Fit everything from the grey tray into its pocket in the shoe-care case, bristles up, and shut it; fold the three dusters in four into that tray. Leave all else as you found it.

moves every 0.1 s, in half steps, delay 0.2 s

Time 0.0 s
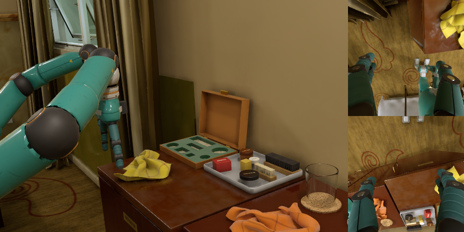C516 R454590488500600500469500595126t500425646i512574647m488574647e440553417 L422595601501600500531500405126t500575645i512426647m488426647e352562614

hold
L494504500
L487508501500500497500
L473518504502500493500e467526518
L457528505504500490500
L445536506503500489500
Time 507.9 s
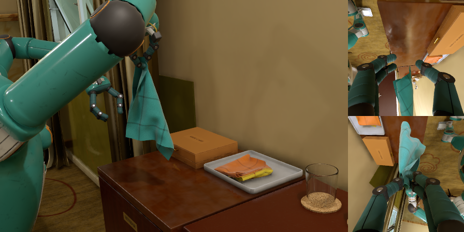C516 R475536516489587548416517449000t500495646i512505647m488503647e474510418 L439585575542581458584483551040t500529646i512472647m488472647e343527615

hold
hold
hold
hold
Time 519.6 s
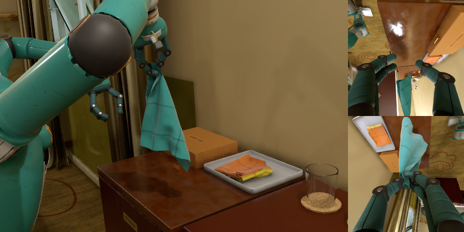C516 R485539498506584555407524473000t500495646i512505647m488502647e470515398 L439585575542581458584483551040t500529646i512472647m488472647e343527615

R525508448503522497500
R525508448504522496500
R526508447504522496500
R526508447506522497500
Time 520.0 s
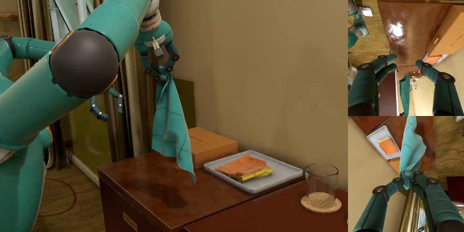C516 R490540488515582556404526487000t500495646i512505647m488502647e465520387 L439585575542581458584483551040t500529646i512472647m488472647e343527615

R526510447506522497500
R525510445504520496500
R525508445504520496500
R525508448504522496500
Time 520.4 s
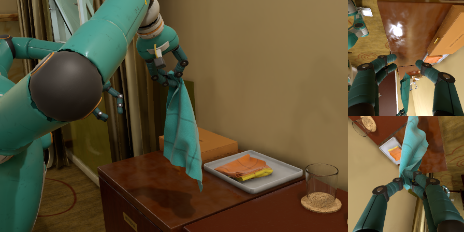C516 R497542475528578556405529506000t500496646i512505647m488503647e461526378 L439585575542581458584483551040t500529646i512472647m488472647e343527615

R526508450506522497500e472524468
R525508448506522497500e471522470
R525508448504522496500e469520471
R525508451504520496500e474522475
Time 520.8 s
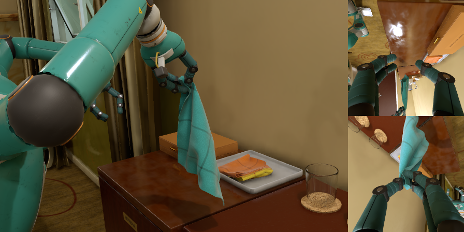C516 R502544465537576554407531520000t500496646i512505647m488503647e455532370 L439585575542581458584483551040t500529646i512472647m488472647e343527615

R523508455504518499500e478520480
R518504466503514497500
R510504479501508499500
R504502490500504500500
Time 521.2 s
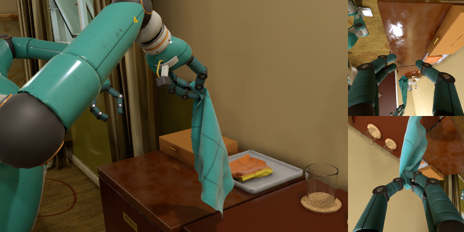C516 R508546453547572550412532536000t500496646i512505647m488503647e449537365 L439585575542581458584483551040t500529646i512472647m488472647e343527615

hold
hold
hold
hold
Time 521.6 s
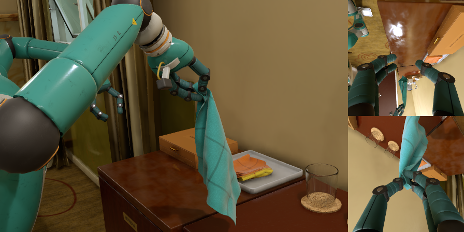C516 R509546451549572549414533538000t500496646i512505647m488503647e448538364 L439585575542581458584483551040t500529646i512472647m488472647e343527615

hold
Re503506500
Re510516502
R500500500e515522505
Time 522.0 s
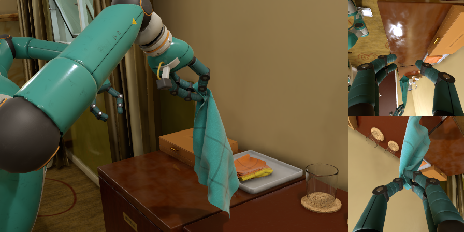C516 R509546451549572549414533538000t500496646i512505647m488503647e448538364 L439585575542581458584483551040t500529646i512472647m488472647e343527615

Re515522505
Re515522505
Re517522506
Re517522506
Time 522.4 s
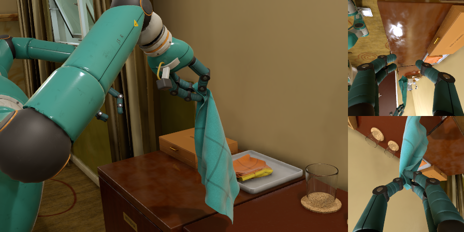C516 R509546451549572549414533538000t500496646i512505647m488503647e451542365 L439585575541581458584483551040t500529646i512472647m488472647e343527615

Re518524507
Re518524507
Re520526509
Re521522513
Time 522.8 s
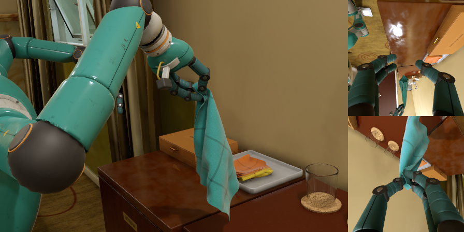C516 R509546451549572549414533538000t500496646i512505647m488503647e455546366 L439585575542581459584483551040t500529646i512472647m488472647e343527615

Re522528512
Re522526515 Le500500500
Re522524517
Re525530517
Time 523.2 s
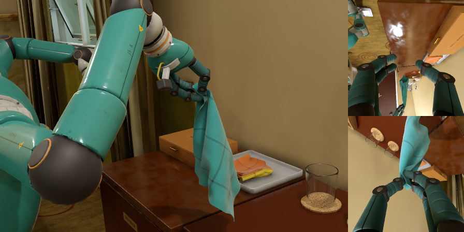C516 R509546451549572549414533538000t500496646i512505647m488503647e459552369 L439585575542581458584483551040t500529646i512472647m488472647e343527616

Re525530520 Le500502500
Re529534525
Re528528526
hold
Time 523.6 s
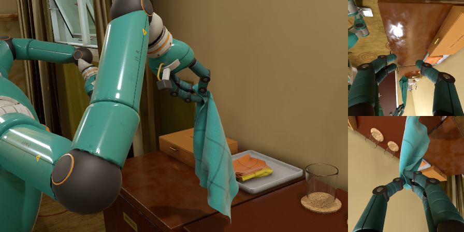C516 R509546451549572549414533539000t500496646i512505647m488503647e464558373 L439585575542581458584483551040t500529646i512472647m488472647e343528616

hold
hold
hold
hold
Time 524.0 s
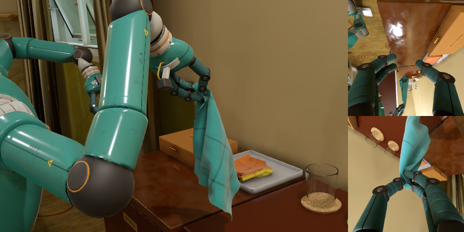C516 R509546451549572549414533539000t500496646i512505647m488503647e468562377 L439585575542581458584483551040t500529646i512472647m488472647e343527616

hold
hold
hold
hold
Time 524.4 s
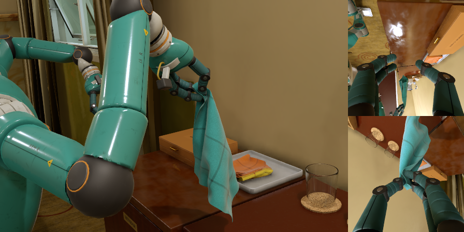C516 R509546451549572549414533539000t500496646i512505647m488503647e468562376 L439585575542581458584483551040t500529646i512472647m488472647e343527616

hold
hold
hold
hold
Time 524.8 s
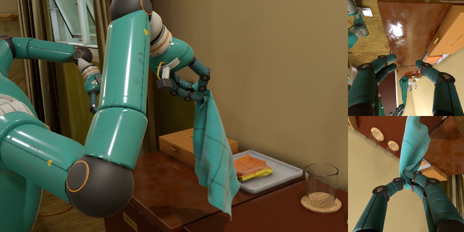C516 R509546451549572549414533539000t500496646i512505647m488503647e468561376 L439585575542581458584483551040t500529646i512472647m488472647e343527616

hold
hold
hold
hold
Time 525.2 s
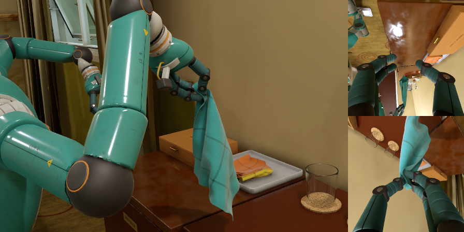C516 R509546451549572549414533539000t500496646i512505647m488503647e468561376 L439585575542581458584483551040t500529646i512472647m488472647e343527616

hold
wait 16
R497500506 L501500499499500499500
R494498514 L503500494496500499500
R488496525500502503500 L506500489490502496500
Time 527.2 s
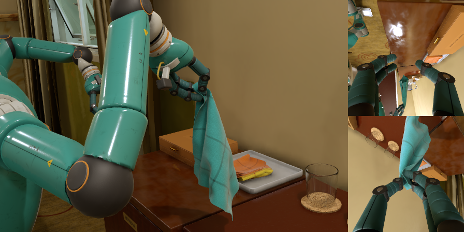C516 R509546451549572549414533539000t500496646i512505647m488503647e468561376 L439585575542581458584483551040t500529646i512472647m488472647e343527616

R482494536499502504500 L510500485487502493500
R481494544497502506500 L513502482486502491500
R479494545497502506500 L512502480486504491500
R479494545499502504500 L513500479485504493500
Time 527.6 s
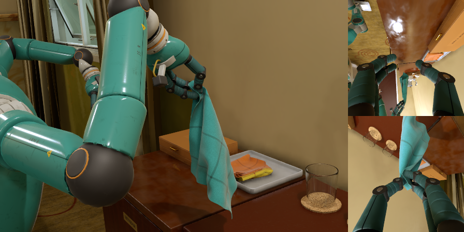C516 R507546455548573548414531539000t500496646i512505647m488503647e468556377 L440585574543578454584483551040t500529646i512472647m488472647e343528616

R478494546499502504500 L513500479485502493500
R479492545499502504500 L512500480485502490500
R479492545497502506500 L512500480485502490500
R479494545498502507500 L512502480483502491500
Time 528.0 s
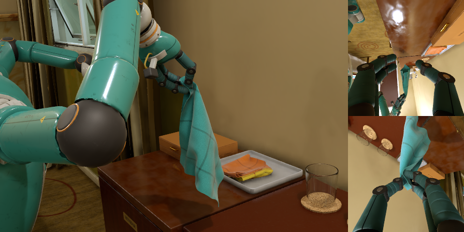C516 R502544466547576545413529540000t500496646i512505647m488503647e467540377 L444585568547569444584484551040t500529646i512472647m488472647e345530617

R479494545500504506500 L514502480485502493500
R479494545500504506500 L514502480486502491500
R479492545499502504500 L514500480485502490500e510528507
R479492545499502504500e483458522 L513502479483504491500e508542509
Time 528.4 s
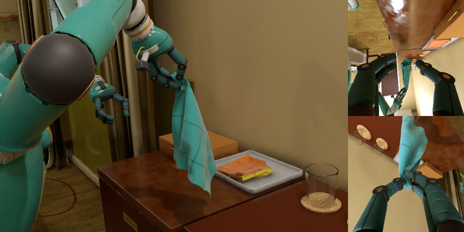C516 R498543474545579543413527541000t500496646i512505647m488503647e457518380 L446585564550560437584484551040t500529646i512472647m488472647e347532618

R479494548499502504500e471436548 L513502479485504493500e507552510
R481494546497502506500 L512500478486502491500e504558507
R478488546499502504500 L512498480485502490500e501560507
R479498545498502507500e502472545 L512506480483502491500e508566506
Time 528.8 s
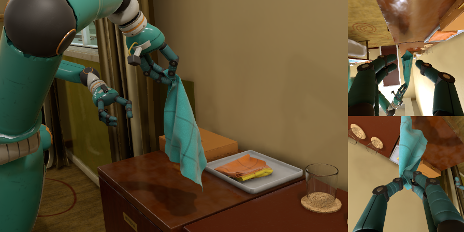C516 R493542485543581540413524543000t500496646i512505647m488503647e450502389 L450586559551548429585485551040t500529646i512472647m488472647e349541619

R481494546497502506500e511480545 L514500480483502491500e508566503
R482496545497504506500e512484544 L515502478485502493500e508568500
R479492545499502504500e508484545 L513500479483502491500e509566497
R477494545500502506500e509486544 L513502479483502491500e511566495
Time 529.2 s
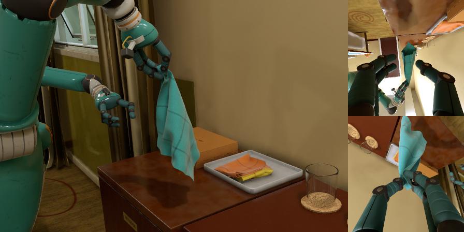C516 R488541495540583538413522544000t500496646i512505647m488503647e448493400 L452585555553536423584485551040t500529646i512472647m488472647e350554621

R479494545500502506500e513490545 L513502479486502491500e511568492
R481494544499502504500e529502544 L513500479486502491500e512566489
R482496539496502504500e545516540 L512502483486502491500e510560487
R488496528499502504500e543522530 L510500487489502494500e509546489
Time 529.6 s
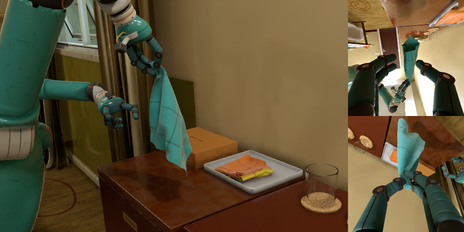C516 R484539504538585536413519546000t500496646i512505647m488503647e450490410 L455585551554524419584486552040t500529646i512472647m488472647e353568619

R494496517e532518519 L506500492e506532492
R496498507e517510509 L501500496499500499500e501516496
R499500501500500500500 Le499506499
hold
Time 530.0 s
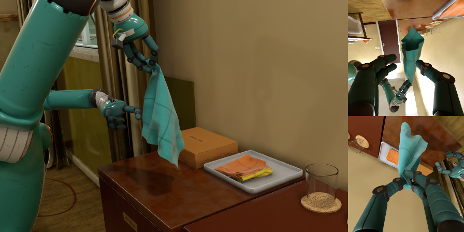C516 R481538511536587534413517547000t500496646i512505647m488503647e458493417 L457585547553515417585486552040t500529646i512472647m488472647e354578617

R500500500
hold
hold
hold
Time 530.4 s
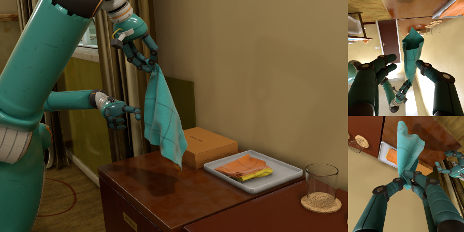C516 R480538512536587534413517547000t500496646i512505647m488503647e459494417 L457585547553514417584486552040t500529646i512472647m488472647e354579617

hold
hold
hold
hold
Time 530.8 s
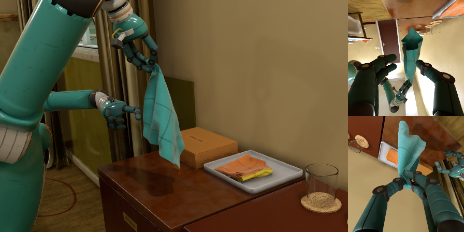C516 R480538512536587534413517547000t500496646i512505647m488503647e459494417 L457585547553514417584486552040t500529646i512472647m488472647e354579617

hold
hold
hold
hold
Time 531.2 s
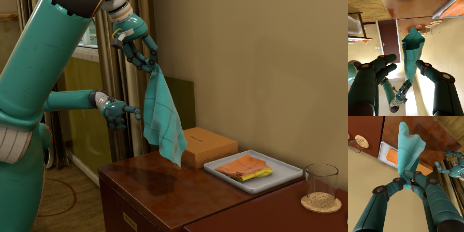C516 R480538512536587534413517547000t500496646i512505647m488503647e459494417 L457585547553514417584486552040t500529646i512472647m488472647e354579617

hold
hold
hold
hold
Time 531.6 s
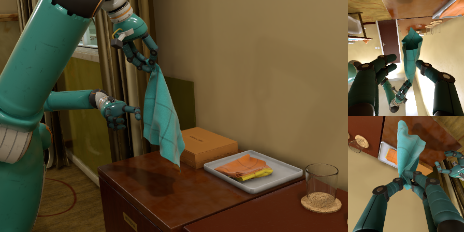C516 R480538512536587534413517547000t500496646i512505647m488503647e459494417 L457585547553514417584486552040t500529646i512472647m488472647e354579617

hold
hold
hold
hold
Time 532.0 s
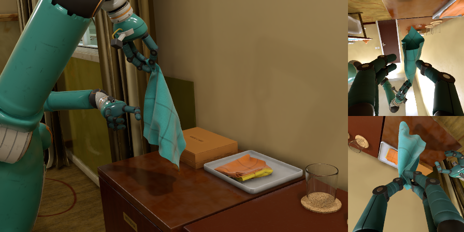C516 R480538512536587534413517547000t500496646i512505647m488503647e459494417 L457585547553514417584486552040t500529646i512472647m488472647e354579617

hold
hold
hold
hold
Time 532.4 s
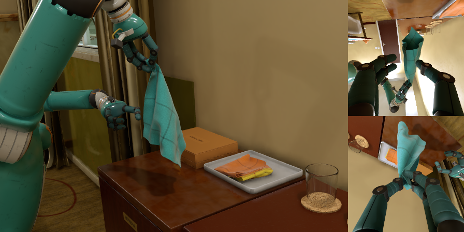C516 R480538512536587534413517547000t500496646i512505647m488503647e459494417 L457585547553514417584486552040t500529646i512472647m488472647e354579617

hold
hold
hold
hold
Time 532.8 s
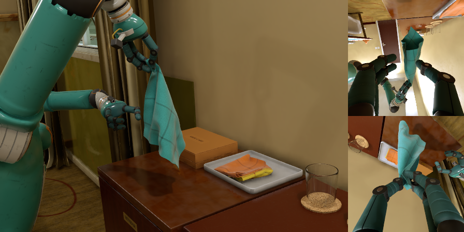C516 R480538512536587534413517547000t500496646i512505647m488503647e459494417 L457585547553514417584486552040t500529646i512472647m488472647e354579617

hold
hold
hold
L502502493497500500500t500498500i500501500m500502500
L504504487497498500500t500494499i500504499m500505499
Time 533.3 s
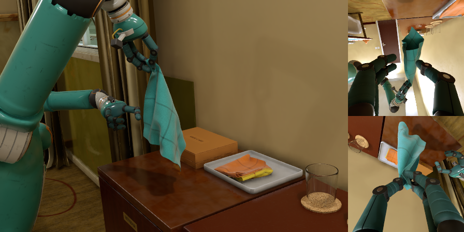C516 R480538512536587534413517547000t500496646i512505647m488503647e459494417 L457585547553514417584486552040t500529646i512472647m488472647e354579617

L507508476496494501500t500498500i500501500m500502500e506526492
L509510466493492501500t500495499i500505499m500505499e509538486
L513514459490490501500t500499500i500502500m500501500e512540483
L515514455490490501500t500496499m500503499e514538483
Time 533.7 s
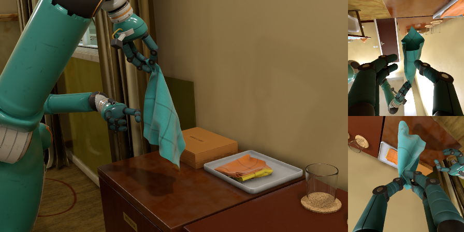C516 R480538512536587534413517547000t500496646i512505647m488503647e459494417 L459586543555512418583488554034t500526645i512474646m488475647e355582616

L515516455490490501500t500501500m500499500e516536482
L514516454490490501500e517532483
L512512458493490501500e517524486
L511512462493492501500e519516490
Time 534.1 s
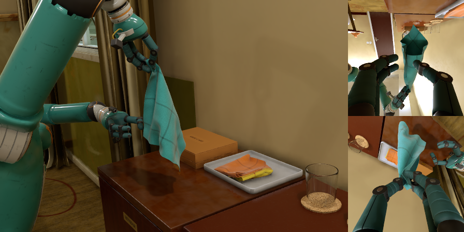C516 R480538512536587534413517547000t500496646i512505647m488503647e459494417 L462589534561507421579493561030t500524645i512476646m488477646e358590612

L509508472494494500500
L506506483496496501500
L502502493
hold
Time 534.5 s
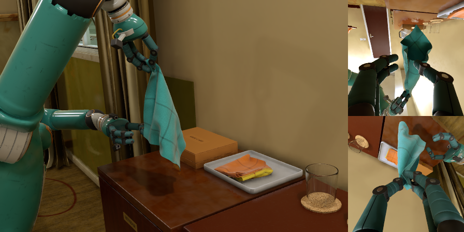C516 R480538512536587534413517547000t500496646i512505647m488503647e459494417 L464591527565503424576496565032t500525645i512476646m488476646e362594610

hold
hold
L503500497
L506498494
L507496490500504500500
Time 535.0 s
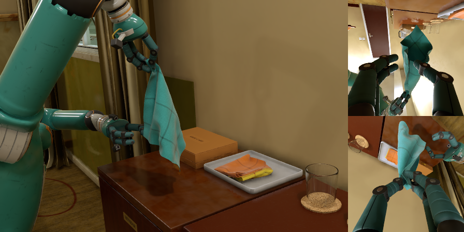C516 R480538512536587534413517547000t500496646i512505647m488503647e459494417 L464591526566503425575497566032t500525645i512476646m488476646e363594610

L509496486500506500500
L512494483501506499500
L513494482501506499500
L513496482500506500500
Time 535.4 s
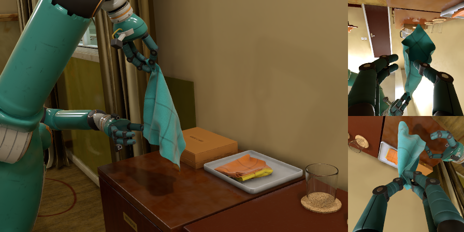C516 R480538512536587534413517547000t500496646i512505647m488503647e459494417 L466590524564503423577497563032t500525645i512476646m488476646e366594610

L512496483500506500500
L509496489
L506496492500502500500
hold
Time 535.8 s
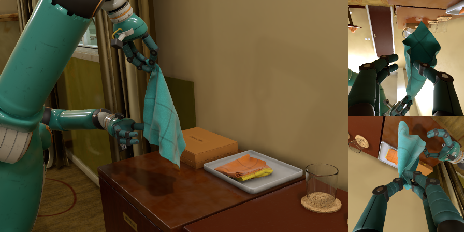C516 R480538512536587534413517547000t500496646i512505647m488503647e459494417 L469589520560503420580496560032t500525645i512476646m488476646e371595608

hold
hold
Lt500496500i500504500m500504500
hold
Li500504500m500504500
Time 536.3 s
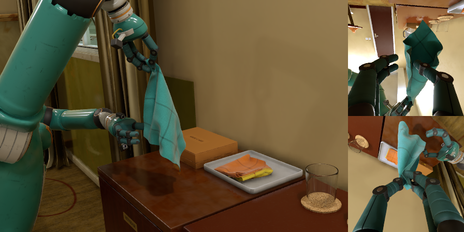C516 R480538512536587534413517547000t500496646i512505647m488503647e459494417 L469589519560503420580496560032t500525645i512476646m488476646e372595608

Lt500496500i500504500m500504500
Li500504500m500504500
Lt500496500i500504500m500504500
Lt500496500i500504500m500504500
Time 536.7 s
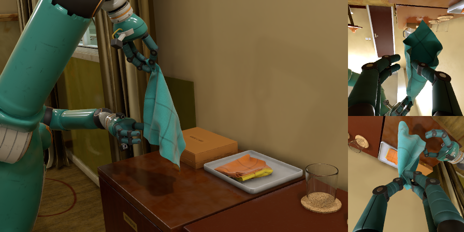C516 R480538512536587534413517547000t500496646i512505647m488503647e459494417 L469589519560503420580496560022t500520645i512481646m488481646e372595608

Li500504500m500504500
Lt500496500i500504500m500504500
Lt500496500i500504500m500504500
Li500504500m500504500
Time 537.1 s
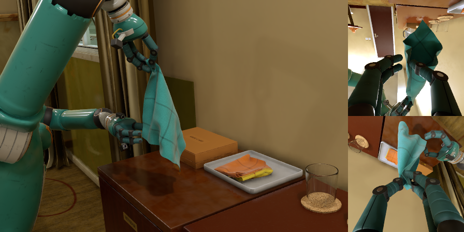C516 R480538512536587534413517547000t500496646i512505647m488503647e459494417 L469589519560503420580496560014t500516645i512485646m488485646e372595608

Lt500496500i500504500m500504500
Lt500496500i500504500m500504500
Li500504500m500504500
Lt500496500i500504500m500505500
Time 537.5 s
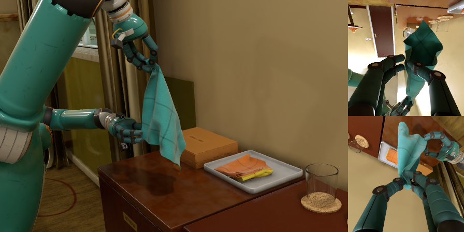C516 R480538512536587534413517547000t500496646i512505647m488503647e459494417 L469589519560503420580496560005t500512645i512490646m488489646e372595608

Lt500496500i500504500m500505500
Li500505500m500505500
Lt500495500m500506500
Lt500499499i500507499m500506499
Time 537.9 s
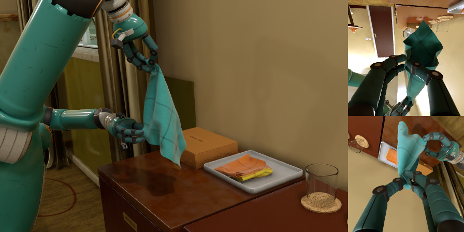C516 R480538512536587534413517547000t500496646i512505647m488503647e459494417 L469589519560503420580496560000t500509646i512493647m488493647e372595608

Lt500494498i500505498m500506498
Lt500488494i500510495m500510495
Lt500482491i500513493m500513493
Lt500481491m500514493
Lt500482491i500513494
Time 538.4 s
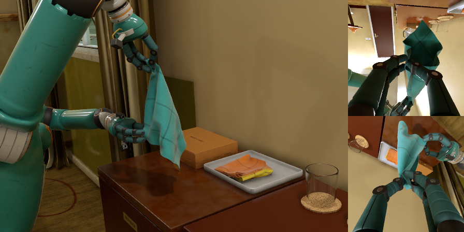C516 R480538512536587534413517547000t500496646i512505647m488503647e459494417 L469589519560503420580496560000t500509646i512495647m488495648e372595608

L503502500
hold
hold
L503500500500500503500
hold
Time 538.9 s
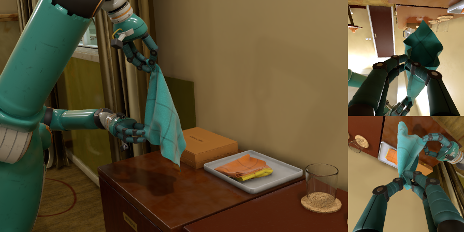C516 R480538512536587534413517547000t500496646i512505647m488503647e459494417 L470589519560503420580496560000t500508646i512496647m488496648e372595607

hold
hold
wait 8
L497498503500502500500
L496496507
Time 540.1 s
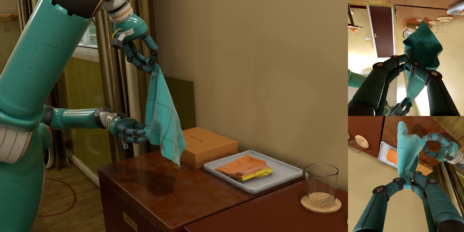C516 R480538512536587534413517547000t500496646i512505647m488503647e459494417 L470589519560504420580497560000t500508646i512496647m488496648e373594608

L493494513503502500500
L487492515504502501500
L486488517506502503500e488472517
L487488518506502503500e488472517
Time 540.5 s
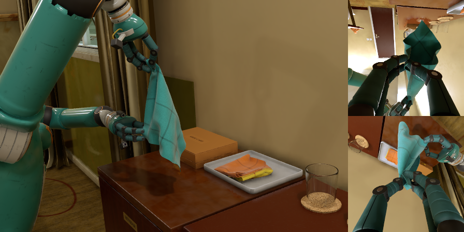C516 R480538512536587534413517547000t500496646i512505647m488503647e459494417 L469588521559505419581496558000t500508646i512496647m488496648e372594608

L487488518503504503500e487480512
L488490517503504503500e487486510
L491490514
L494494508
